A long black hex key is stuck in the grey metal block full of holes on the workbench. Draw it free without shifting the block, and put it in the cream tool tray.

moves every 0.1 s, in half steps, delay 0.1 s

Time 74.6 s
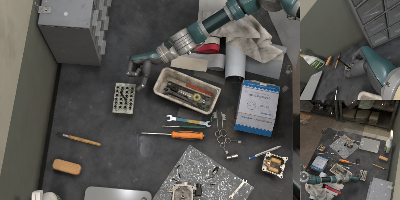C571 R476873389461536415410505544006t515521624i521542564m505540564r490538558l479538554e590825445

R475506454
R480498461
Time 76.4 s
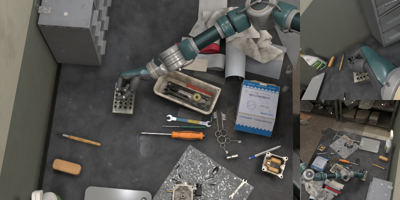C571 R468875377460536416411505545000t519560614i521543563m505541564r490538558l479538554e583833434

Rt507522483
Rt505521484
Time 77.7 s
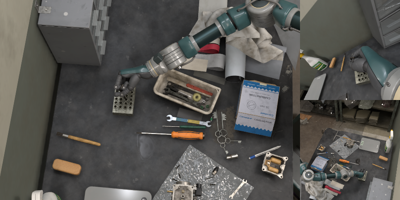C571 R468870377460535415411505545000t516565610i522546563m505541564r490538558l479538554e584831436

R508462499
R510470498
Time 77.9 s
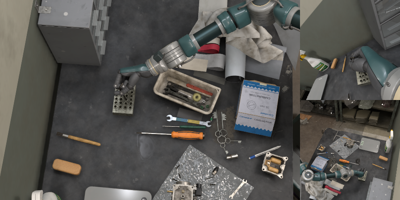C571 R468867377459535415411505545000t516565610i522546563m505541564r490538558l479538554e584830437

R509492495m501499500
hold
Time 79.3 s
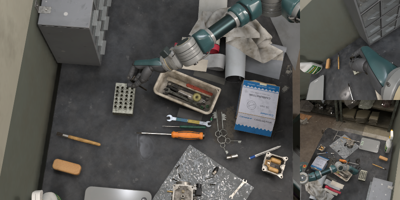C571 R480859380453548426426524563000t516566610i521546563m506540564r490538558l479538554e591830444

R551506510504524470500
R551508510502524468500
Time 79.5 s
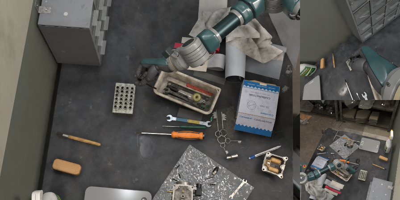C571 R485860382452555432435530570000t516566610i521546563m506540564r490538558l479538554e592827446

R551510510502524468500e496486502
R551514510504524470500e494490498
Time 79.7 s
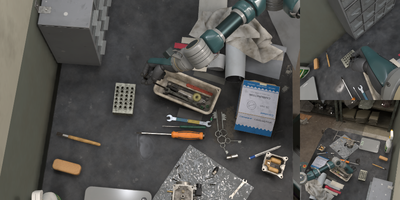C571 R490861383452560436446537576000t516566610i521546563m506540564r490538558l479538554e592825447

R548516508504524470500e491490495
R547518509502524468500
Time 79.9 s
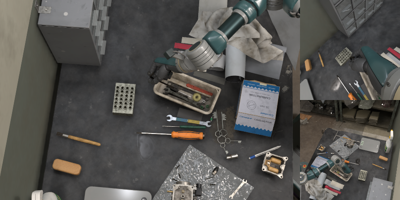C571 R495863384453566442457541581000t516566610i521546563m506540564r490538558l479538554e592824447

R545518508502524468500
R545520508504524470500
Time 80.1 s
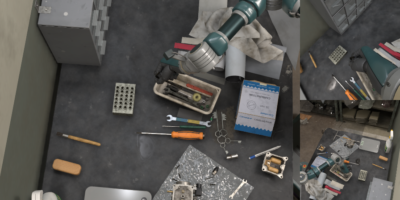C571 R500865386456572446470545584000t516566610i521546563m506540564r490538558l479538554e590823446

R542522508504524470500
R539524509502524468500
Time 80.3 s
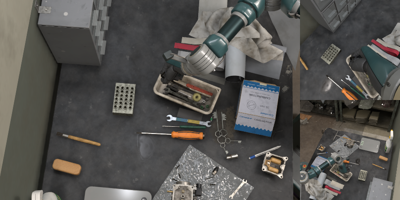C571 R505868387459577452483546587000t516566610i521546563m506540564r490538558l479538554e589822445

R538528507502524468500
R535530508504524470500e488536473
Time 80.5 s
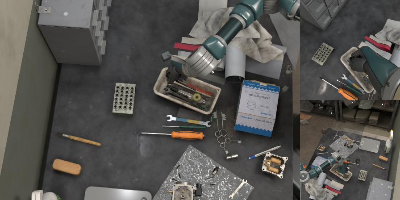C571 R509871388464582456497547588000t516566610i521546563m506540564r490538558l479538554e588823443

R529532505504524470500
R525532504504522473500
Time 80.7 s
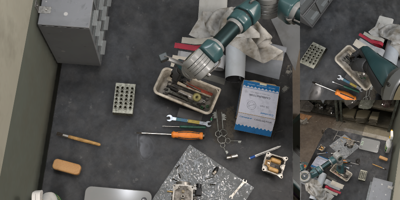C571 R512875389470586460510545589000t516566610i521546563m506540564r490538558l479538554e586827441

R517524501502516481500
R510514500502510488500e492506488
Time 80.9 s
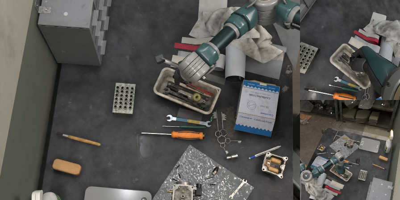C571 R515878389475590463521542588000t516566610i521546563m506540564r490538558l479538554e585830437

R506506502
hold
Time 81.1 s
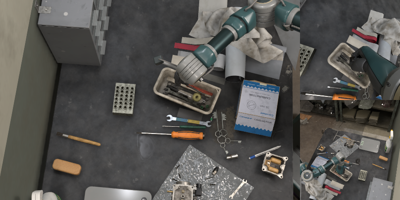C571 R515880389477590464525541588000t516566610i521546563m506540564r490538558l479538554e584831436

R503498500498500499500
hold
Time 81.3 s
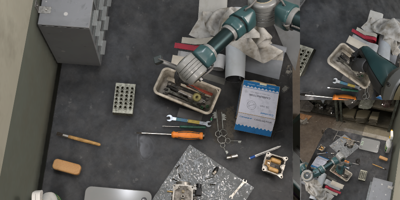C571 R516880390477590464525541587000t516566610i521546563m506540564r490538558l479538554e584831436

R503498500500500500500
R503500500
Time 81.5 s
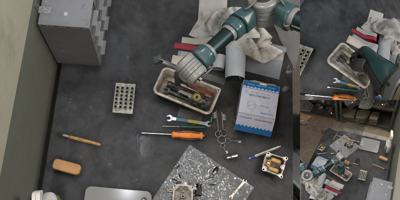C571 R516880389478590463526542587000t516566610i521546563m506540564r490538558l479538554e584831436

R500506500503500503500
R496512499502500504500
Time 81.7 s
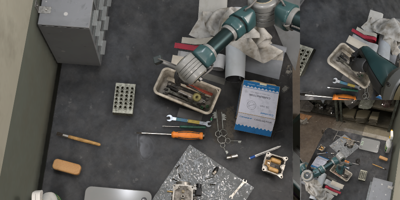C571 R515880390477590464526541587000t516566610i521546563m506540564r490538558l479538554e584831436

R494522498502498507500
R494530501504498508500
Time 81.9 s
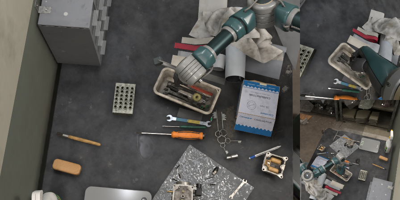C571 R514882389476590465525541588000t516566610i521546563m506540564r490538558l479538554e584832435

R497536500503500505500
R498534499
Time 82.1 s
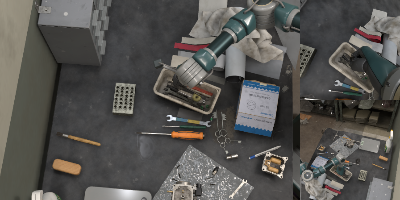C571 R514886390474590466523540589000t516566610i521546563m506540564r490538558l479538554e584833435

R501528498
R502518501
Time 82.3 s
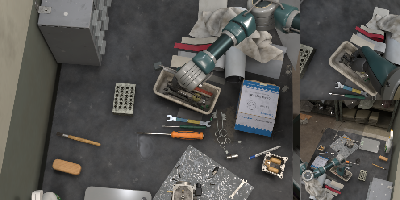C571 R513890389473590466523540589000t516566610i521546563m506540564r490538558l479538554e585834435

R503508503
hold
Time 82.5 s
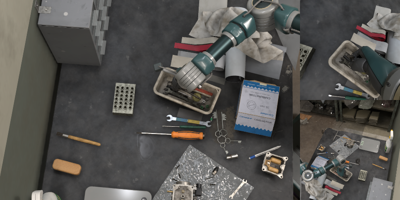C571 R513891390473590466523540589000t516566610i521546563m506540564r490538558l479538554e585835434

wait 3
R501498498
R500500497
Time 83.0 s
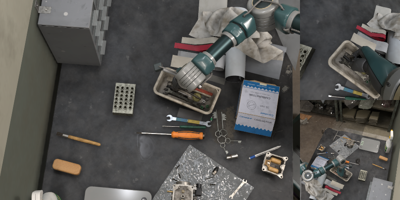C571 R513892390473590466523540589000t516566610i521546563m506540564r490538558l479538554e585835434

hold
hold
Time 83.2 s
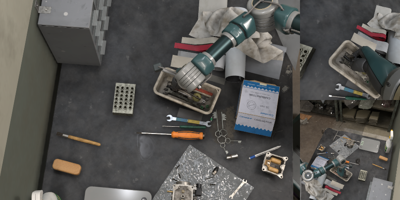C571 R513892389473590466523540589000t516566610i521546563m506540564r490538558l479538554e585835434

hold
Rt483495503
R502498501t478472511
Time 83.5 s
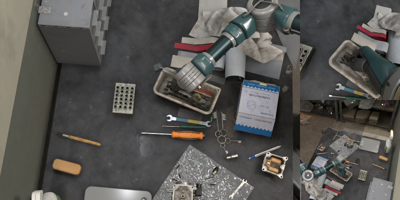C571 R513892389473590466523540589000t516566610i521546563m506540564r490538558l479538554e585836434

Rt474458510
Rt493478507m500500501
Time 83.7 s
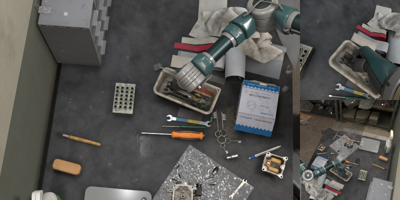C571 R513892390473590466523540589000t508555617i521543564m505540563r490538558l479538554e585836434

Rt513504502
Rt520518499
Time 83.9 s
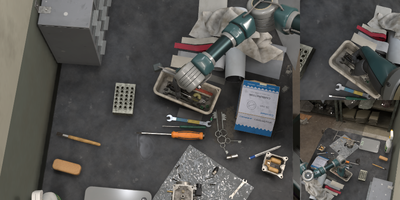C571 R513892390473590466523540589000t494530623i521542564m506540564r490538558l479538554e585836434

Rt515515497
Rt508509497
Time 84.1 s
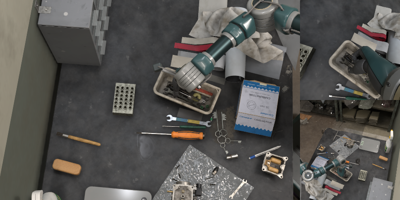C571 R513892390473590466523540589000t509541623i521542564m505540564r490538558l479538554e585836434

hold
Rt502503499
